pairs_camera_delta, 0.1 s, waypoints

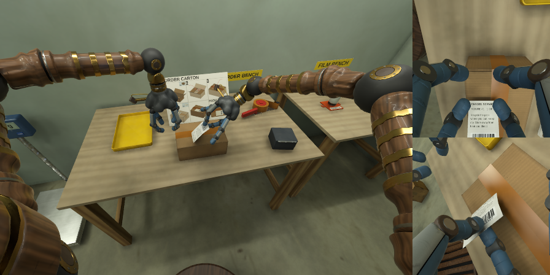R 4 -65 825, -75 56 35, 63 45 63, 0, tips 0 -8 178, 124 0 174, 0 8 178, -121 0 175. L -178 -60 771, 2 71 71, -83 -38 40, 54, tips 0 36 179, 37 0 179, 0 -37 179, -38 0 179. Base. Head 9 45. Camera 733, 0 -71 -71

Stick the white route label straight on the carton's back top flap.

R: position x=+5 y=+11 z=+11 rotation rx=+0.1 ry=+0.2 rz=+0.2 thumb thumb_x=+0 thumb_y=+5 thumb_z=-2 index index_x=+6 index_y=+0 index_z=-4 middle middle_x=+0 middle_y=-6 middle_z=-3 ring ring_x=+0 ring_y=+0 ring_z=+0 | L: position x=+30 y=+0 z=+14 rotation rx=+0.7 ry=+0.7 rz=-0.5 grip=-14 thumb thumb_x=+0 thumb_y=-9 thumb_z=-3 index index_x=-13 index_y=+0 index_z=-5 middle middle_x=+0 middle_y=+13 middle_z=-5 ring ring_x=+13 ring_y=+0 ring_z=-5 | base forward=+0 left=+0 turn_left=+0.0 | head pan=+0.3 tilt=+0.0
